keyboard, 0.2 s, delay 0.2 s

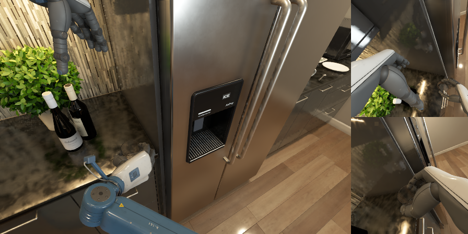R -174 575 465, -35 46 82, 92 0 39, 68, tips 21 20 177, 30 108 178, 6 110 178, -18 108 172, -39 106 155. L -250 186 482, 0 100 0, -27 0 -96, 136, tips 21 16 175, 30 -148 177, 6 -149 178, -18 -150 173, -40 -147 146. Camera 676, 1 64 76, 100 -1 0

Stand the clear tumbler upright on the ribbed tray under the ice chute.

R> d41 f4 s25 x15
